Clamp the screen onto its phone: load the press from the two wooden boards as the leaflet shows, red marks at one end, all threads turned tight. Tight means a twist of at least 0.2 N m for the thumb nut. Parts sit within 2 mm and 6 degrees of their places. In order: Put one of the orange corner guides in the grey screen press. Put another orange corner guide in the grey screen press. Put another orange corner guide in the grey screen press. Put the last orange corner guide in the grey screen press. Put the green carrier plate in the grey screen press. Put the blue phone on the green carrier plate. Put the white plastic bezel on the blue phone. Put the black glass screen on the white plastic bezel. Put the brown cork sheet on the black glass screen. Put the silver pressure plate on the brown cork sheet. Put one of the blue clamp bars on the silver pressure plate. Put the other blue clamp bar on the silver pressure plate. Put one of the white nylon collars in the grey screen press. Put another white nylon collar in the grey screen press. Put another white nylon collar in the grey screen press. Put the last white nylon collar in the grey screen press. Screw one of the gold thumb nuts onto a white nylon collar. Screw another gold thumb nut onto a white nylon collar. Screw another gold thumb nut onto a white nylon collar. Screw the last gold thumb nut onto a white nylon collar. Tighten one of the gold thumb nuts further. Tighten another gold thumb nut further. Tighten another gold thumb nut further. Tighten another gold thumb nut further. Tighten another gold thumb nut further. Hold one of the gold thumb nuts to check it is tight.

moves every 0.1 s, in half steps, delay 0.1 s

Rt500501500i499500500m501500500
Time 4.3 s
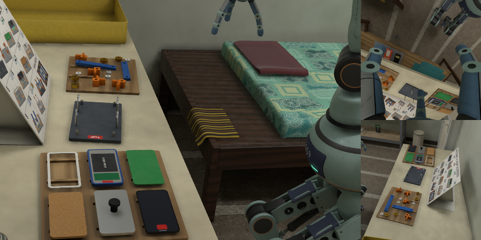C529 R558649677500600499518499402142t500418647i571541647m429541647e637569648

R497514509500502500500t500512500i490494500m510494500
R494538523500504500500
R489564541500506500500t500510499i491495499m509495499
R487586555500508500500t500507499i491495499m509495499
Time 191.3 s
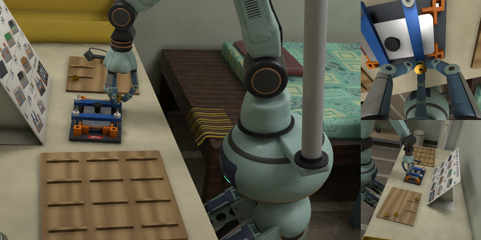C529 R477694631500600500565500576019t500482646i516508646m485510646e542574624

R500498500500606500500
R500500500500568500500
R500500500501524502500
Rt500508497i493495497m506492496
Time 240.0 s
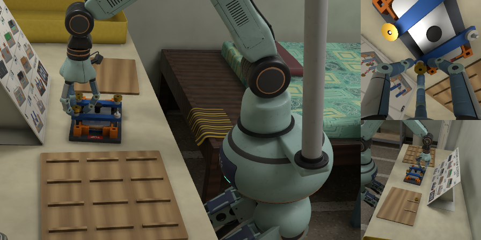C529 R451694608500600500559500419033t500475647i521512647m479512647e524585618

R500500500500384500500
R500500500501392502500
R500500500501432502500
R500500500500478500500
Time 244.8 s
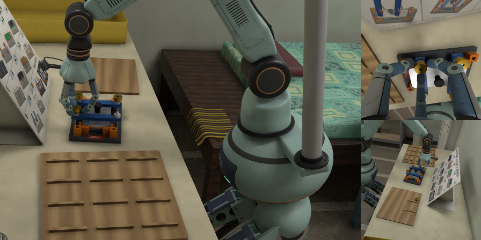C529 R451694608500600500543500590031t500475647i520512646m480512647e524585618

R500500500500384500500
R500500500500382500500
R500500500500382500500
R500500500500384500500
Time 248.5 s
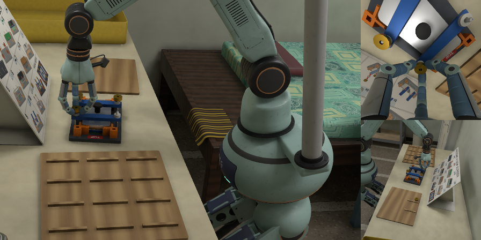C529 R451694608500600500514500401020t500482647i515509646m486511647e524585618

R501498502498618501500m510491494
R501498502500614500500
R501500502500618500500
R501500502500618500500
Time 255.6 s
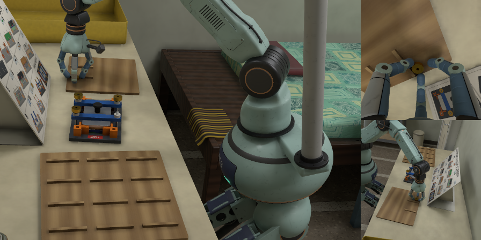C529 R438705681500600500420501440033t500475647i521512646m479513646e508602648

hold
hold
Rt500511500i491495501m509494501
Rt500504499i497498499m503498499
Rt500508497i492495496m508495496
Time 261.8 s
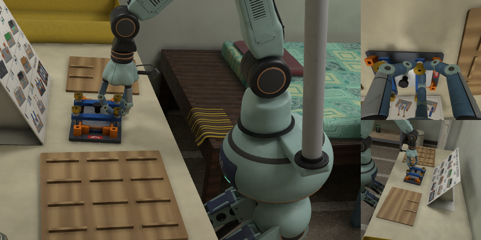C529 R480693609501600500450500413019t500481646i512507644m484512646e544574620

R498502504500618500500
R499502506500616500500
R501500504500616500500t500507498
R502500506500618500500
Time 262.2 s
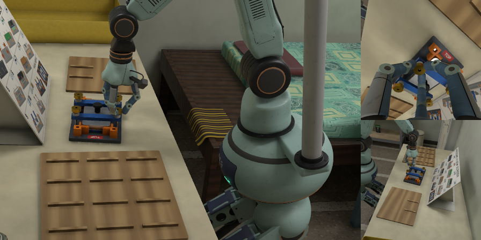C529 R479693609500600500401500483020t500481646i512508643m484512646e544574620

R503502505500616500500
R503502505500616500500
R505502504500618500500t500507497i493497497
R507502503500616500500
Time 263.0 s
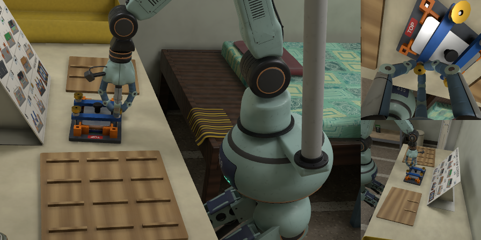C529 R478694610500600500502500600020t500481646i512508644m484512646e544574621

R507502496500616500500
R507502496500616500500
R504502495500608500500
R503502493500566500500
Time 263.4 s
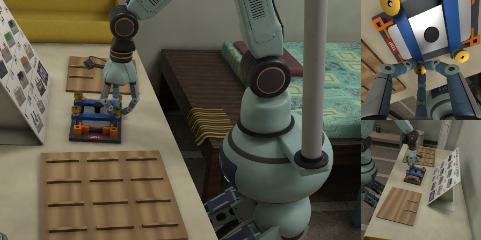C529 R479694611500600500579500562020t500481646i513508644m484512646e544574621

R503502493500526500500i492497496
hold
hold
R501502494499492498500t500505498i493498497m503491498
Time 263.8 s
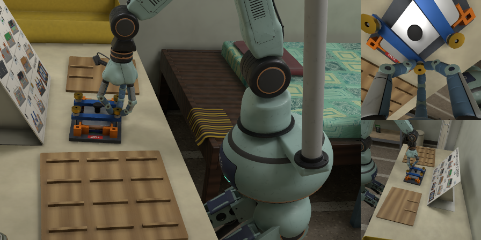C529 R479694611500600501593500536020t500481646i513508644m484511646e544574621

R501502494499478498500t500502499i498499499m501497499
R501502494500440500500t500499500i501500500m499501500
R501502494500402500500t500497500i502501500m497502500
R501500497500386500500i502500500
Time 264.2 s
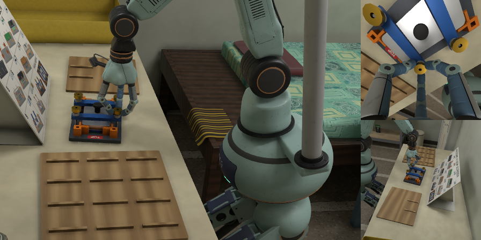C529 R479694610500600500583500556022t500480646i514510644m483511646e544574621

R499500498500384500500m499501500
R499500498500382500500t500499500
R500500500500384500500
R500500500500382500500i499498499
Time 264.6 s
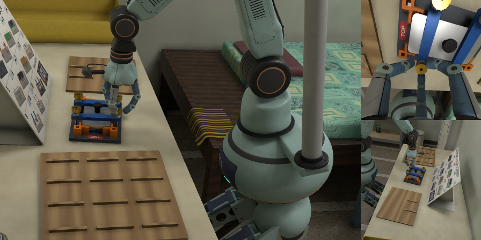C529 R479694610500600500511500599028t500477646i517511645m481512646e544574621

R500500500502382499500
R500500500502380499500
R500500500500382500500
R500500500500384500500i499498499
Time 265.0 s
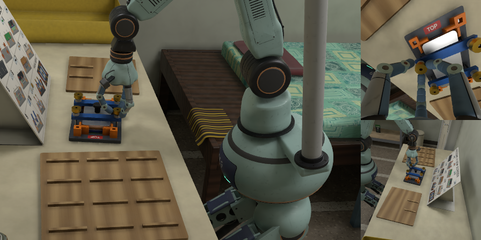C529 R479694610500600500429500570027t500477646i517510644m481512646e544574621

R500500500502384499500
R500500500502380499500
R502500499500384500500i499499499
R502500499500384500500
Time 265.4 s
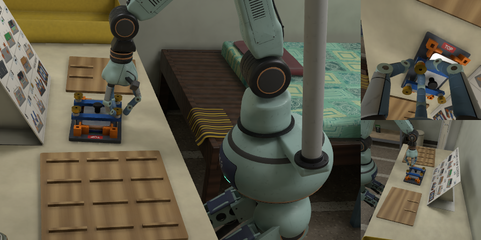C529 R479694610500600500401500489027t500477646i517510644m481512646e544574621

R500500500502384499500i499500500
R498500501502382499500
R500500500500384500500i500500501
R501500502500382500500
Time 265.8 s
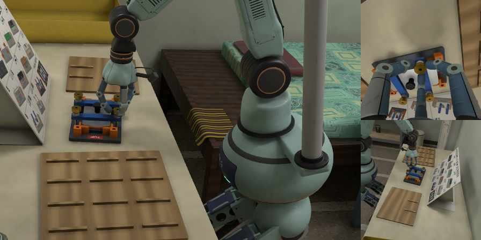C529 R479694610500600500445500416027t500477646i516510644m481512646e544574621

R500500500502384499500
R500500500502384499500t500499500i501500500
R500500500500382500500
R500500500500382500500
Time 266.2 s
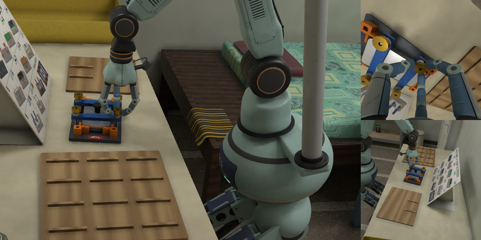C529 R479694610500600500531500405027t500477646i517510645m481512646e544574621

R500500500500384500500i502501501m499500500
R500500500500384500500
R500500500501390502500
R500500500501434502500i501501501
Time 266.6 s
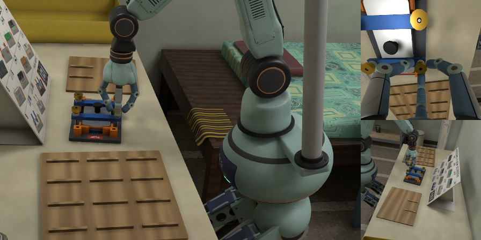C529 R479694610501600500594499465029t500476646i518511645m481512646e544574621

Ri502501501m499500501
Ri502501501
R500500500500500500500
Rm499500500
Rt500505500i496498500m504497500
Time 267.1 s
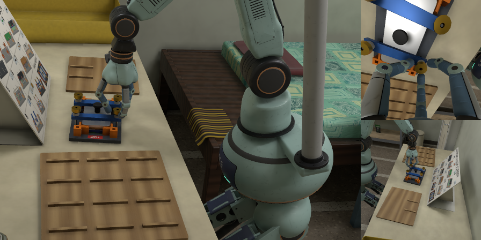C529 R479694610500600500600500494031t500476646i520512646m479513647e544574621

R500500500500502500500
R500500500500506500500t500505500i496497500m505497500
R500500500500510500500t500505500i496497500m505497500
R500500500500522500500t500499500i500500499m505497500
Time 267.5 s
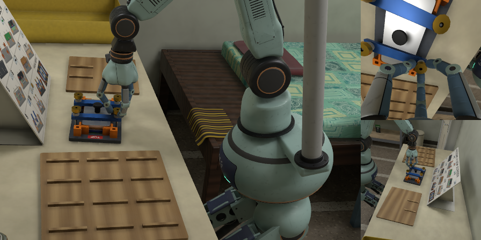C529 R479694610500600500600500491023t500481647i517510647m483510647e544574621

R500502500500560500500t500502499i497499499m502498499
R500502500500596500500t500505497i493497496m506496496
R498500501500614500500t500509497i491495496m508494495
R500500500498616501500t500509497i491495496m509493495
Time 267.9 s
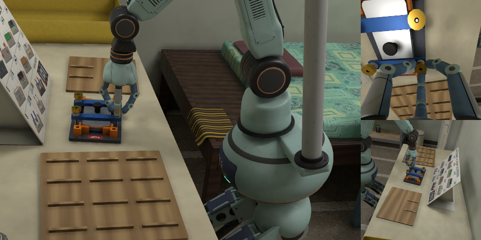C529 R479694610500600500581500442021t500481646i516509646m485510647e544574620

R501500502498616501500t500509496i490494495m510492494
R501500502499614498500
R500500500499618498500t500509496
R502500499500618500500
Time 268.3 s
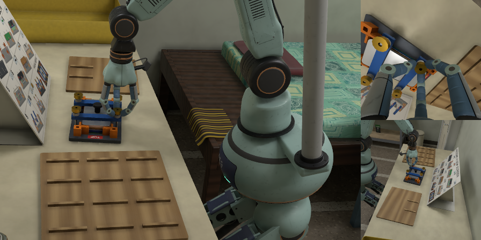C529 R479694610500600500508500400020t500482646i515509646m485509647e544574621

R503500501500618500500m510492494
R503500501498618501500
R502500499498620501500
R502500499500618500500
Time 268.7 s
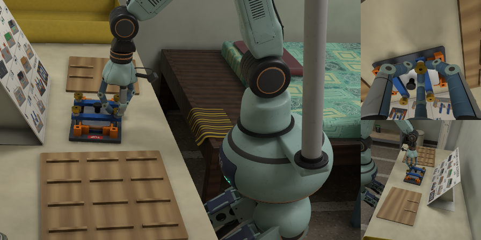C529 R479694610500600500427500431020t500482646i515510646m485509647e544574621

R502500499499616498500i492493496m511492494
R502500499498616501500
R502500499498618501500
R502500499500618500500
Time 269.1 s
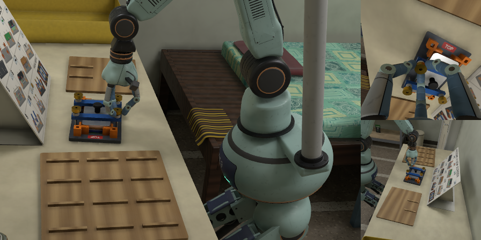C529 R479694610500600500401500512020t500482646i515509646m485509647e544574621

R501500497500618500500
R501500497498616501500
R501500497498618501500
R501500497500616500500
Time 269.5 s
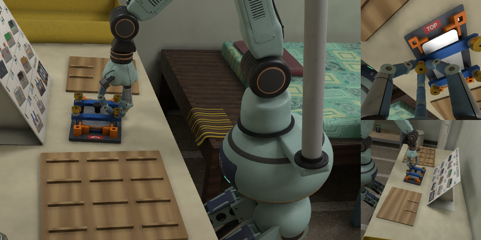C529 R479694610500600500447500584020t500482646i516509646m485509647e544574621

R499500498500618500500
R499500498498616501500
R499500498498618501500
R499500498500616500500
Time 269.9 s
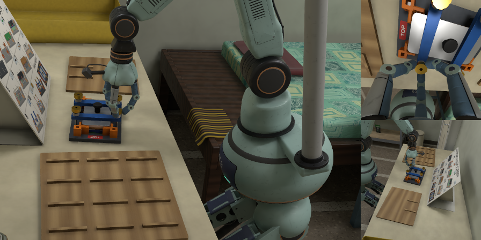C529 R479694610500600500532500595020t500482646i516509646m485509647e544574621

R499500498500614500500
R499500498500606500500
R500500500500566500500i491492495m510491494
R500500500500522500500
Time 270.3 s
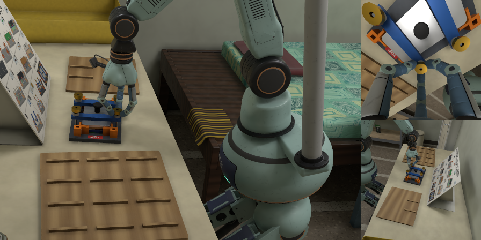C529 R479694610500600500591500542020t500482646i516509646m485509646e543574620

Rt500507497i492494496m508492495
Rt500506497i494496497m506493496
Rt500505498i495497498m505495497
R498500501500492500500t500502499i498499499m502498499
R498500501500478500500t500499500i501500500m499501500
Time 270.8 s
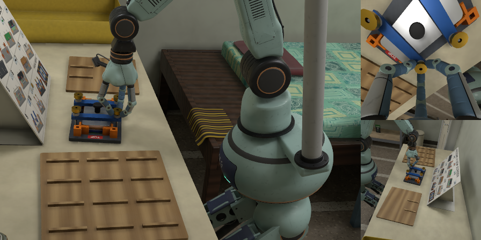C529 R479694610500600500592500539020t500481646i516509646m485509647e544574620

R500500500500442500500t500497500i503501500m498502500
R500500500500404500500t500495500i505502500m496502500
R500500500500388500500t500495500i505502500m495503500
R500500500500384500500t500497500i503501500m496502500
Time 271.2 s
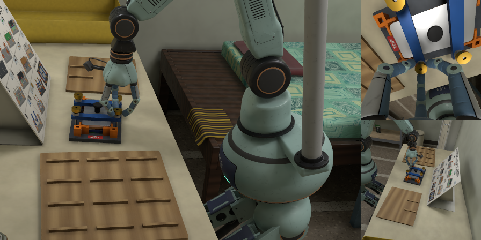C529 R479694610500600500559500581028t500477647i520511646m482511647e544574621

R500500500500386500500i501501500m498501500
R500500500500386500500
R500500500500382500500
R500500500500386500500
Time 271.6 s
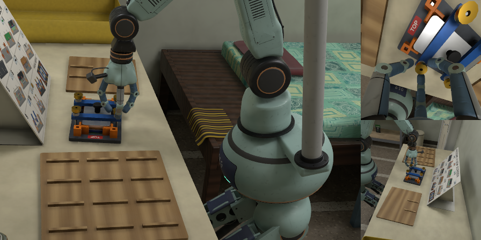C529 R479694610500600500475500597033t500475647i521512647m479513647e544574621

R500500500500382500500
R500500500500384500500
R500500500502382499500
R500500500502386499500
